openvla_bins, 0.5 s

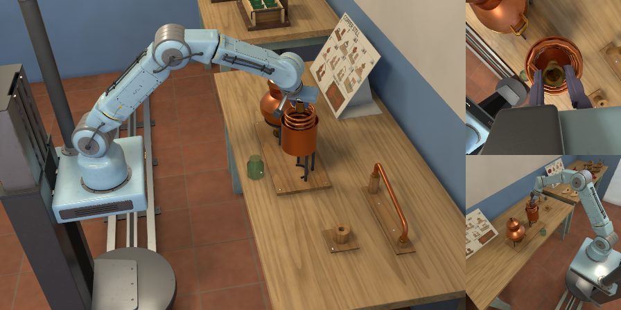R 198 -166 1619, 23 39 89, 92 19 -33, 29. Base. Camera 1176, -6 -78 -62

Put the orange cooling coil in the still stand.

130 151 147 128 128 128 71 128 128 128
